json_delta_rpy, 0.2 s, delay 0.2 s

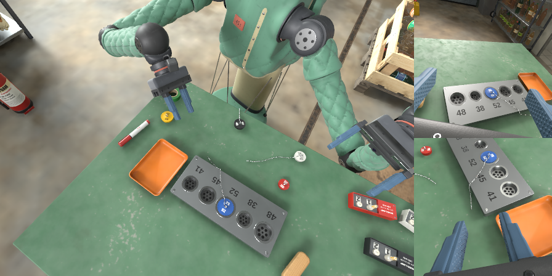R 670 160 1052, 17 73 -66, 98 -7 17, 40. L 551 575 1169, 91 -25 -33, -24 -97 6, 110. Camera 902 434 1590, -37 -27 -89, -69 72 7

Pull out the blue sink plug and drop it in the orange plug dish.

{"right": {"position": {"x": 13.1, "y": 41.8, "z": -12.1}, "rotation": {"roll": -4.7, "pitch": 1.4, "yaw": 2.2}}}
